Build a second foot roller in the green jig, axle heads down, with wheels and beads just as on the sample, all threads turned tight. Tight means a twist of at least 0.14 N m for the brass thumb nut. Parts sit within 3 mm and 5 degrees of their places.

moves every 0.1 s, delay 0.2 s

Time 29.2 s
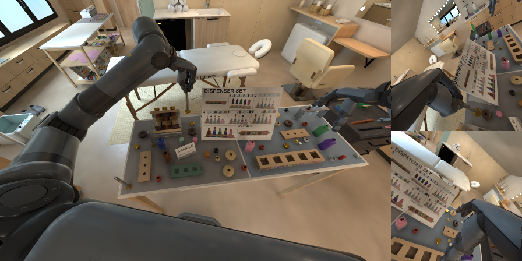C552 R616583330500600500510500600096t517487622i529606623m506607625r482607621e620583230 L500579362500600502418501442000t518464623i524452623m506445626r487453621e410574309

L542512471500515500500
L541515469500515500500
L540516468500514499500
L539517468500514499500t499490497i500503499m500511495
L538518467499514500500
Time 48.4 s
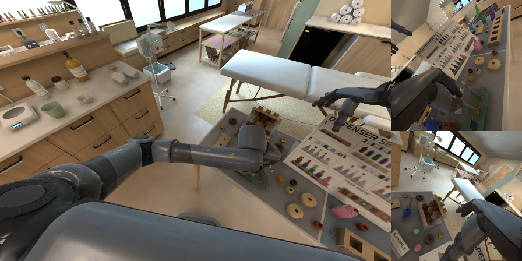C552 R616583330500600500510500600096t517487622i529606623m506607625r482607621e620583230 L568627305503600504401504484002t517463624i524445624m506444626r487451621e454598305

L499507499
L500507499
L500506500
L500504500
L499503500
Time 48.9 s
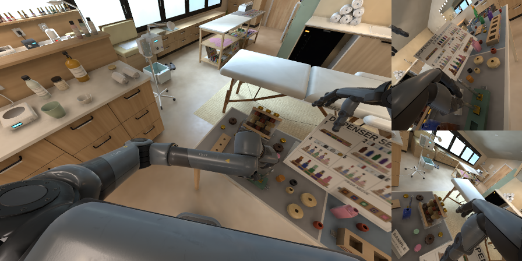C552 R616583330500600500510500600096t517487622i529606623m506607625r482607621e620583230 L568631305506600506401507486002t517463624i524445624m506445626r487451621e452600303

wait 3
Lt500491497i500504499m500507497
L500500500t500497499i500501500m500502499
Lt500501500i500499500m500499500r500499500
Lt500501500i500499500r500498500
Lt500502500i500498500m500498500r500497500
Lt500502500i500498500m500498500r500497500
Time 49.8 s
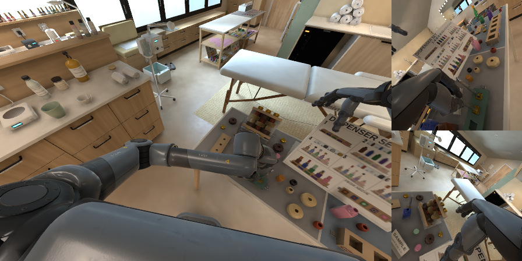C552 R616583330500600500510500600096t517487622i529606623m506607625r482607621e620583230 L568632305506600506401507486005t517465624i524444624m506443626r487450621e452600303

Lt500506500i501494500m500493500r499493500
Lt500510500i501487500m500490498r499487500
Lt500508500i501489500m500490499r499489500
Li501494500m500495499r499491500
Lr499493500
